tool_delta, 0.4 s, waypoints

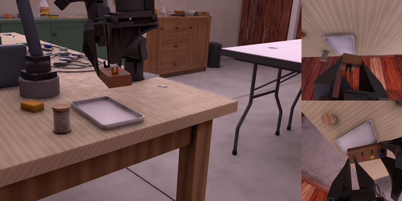R -76 127 675, 7 100 -1, -31 3 95, 14. L -96 176 777, 27 78 -56, 94 -8 34, 50. Camera 258, 1 31 95, 100 -3 0

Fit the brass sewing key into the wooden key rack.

R550443479500498500499 L507474538497507485490
